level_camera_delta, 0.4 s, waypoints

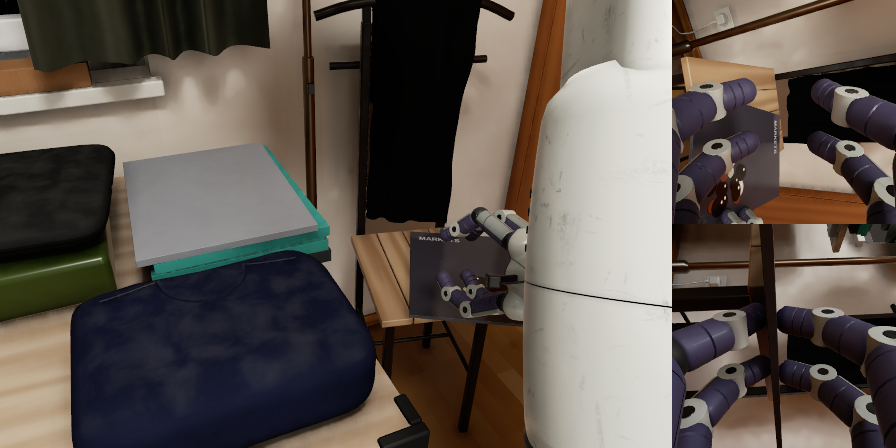R 412 766 973, -95 -6 32, 6 -100 -1, 5, tips 29 -26 235, 29 5 223, -29 5 224, -29 -25 235. L 227 565 812, -49 34 80, 7 -90 43, 52, tips 30 38 235, 29 -39 235, -29 -39 235, -29 38 234. Camera 1238, 0 52 85, 100 0 0

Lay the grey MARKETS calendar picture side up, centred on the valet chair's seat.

R506499500498500491527t500489500i500521506m500521506r500488499 L500500500500500500499t500500500i500500500m500500500r500500500
